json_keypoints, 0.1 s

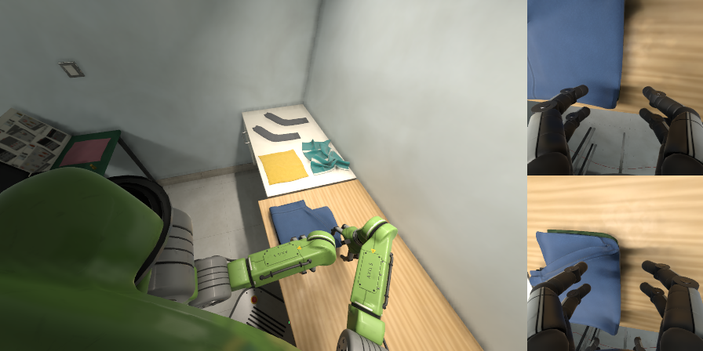R 461 -155 920, 14 12 -98, -75 -64 -18, 77, tips 19 -47 147, 18 46 147, -18 46 147, -18 -46 147. L 342 -12 916, 14 12 -98, -75 -63 -19, 77, tips 19 47 147, 18 -46 147, -18 -46 147, -18 46 147. Base. Camera 100 34 1682, 56 28 -78, 45 -89 0
{"right": {"points": [444.0, -169.0, 1037.9, 497.0, -123.7, 928.8, 424.3, -185.5, 911.0], "thumb": [18.7, -46.8, 146.9], "index": [18.4, 46.3, 146.8], "middle": [-18.4, 46.4, 146.9], "ring": [-18.4, -46.4, 146.7]}, "left": {"points": [324.7, -26.8, 1033.8, 304.9, -42.8, 906.9, 378.1, 18.3, 924.9], "thumb": [18.6, 46.6, 146.7], "index": [18.4, -46.4, 146.8], "middle": [-18.4, -46.5, 146.6], "ring": [-18.4, 46.4, 146.6]}, "base": [0.0, 0.0, 0.000]}

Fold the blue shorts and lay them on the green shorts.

{"right": {"points": [442.8, -176.2, 1051.7, 496.2, -130.8, 941.3, 417.9, -197.3, 925.0], "thumb": [18.7, -49.8, 146.9], "index": [18.4, 49.3, 146.9], "middle": [-18.4, 49.4, 146.9], "ring": [-18.4, -49.4, 146.7]}, "left": {"points": [322.6, -32.1, 1046.6, 298.1, -51.2, 919.5, 376.9, 14.4, 937.1], "thumb": [18.6, 48.6, 146.7], "index": [18.4, -49.4, 146.8], "middle": [-18.4, -49.5, 146.6], "ring": [-18.4, 49.4, 146.6]}, "base": [0.1, 0.0, 0.000]}
